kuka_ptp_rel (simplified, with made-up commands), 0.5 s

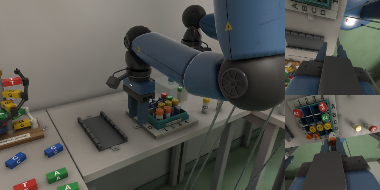R joints -38 -7 115 0 -108 38, 320 -28 157, 0 -1 -100, 0 -100 1, 26. L joints -1 -27 123 0 -95 -89, 268 211 113, 0 0 -100, -100 0 0, 38. Torso joints 819. Base. Camera -217 525 452, 75 -51 -42, -55 -84 3

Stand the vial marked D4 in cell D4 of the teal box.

R: PTP_REL {A1 -1.48, A2 0.95, A3 -2.13, A4 -0.02, A5 1.14, A6 1.47}
R: GRIP(0.5)
L: PTP_REL {A1 0.21, A2 0.04, A3 -0.06, A4 0.04, A5 0.01, A6 -0.21}
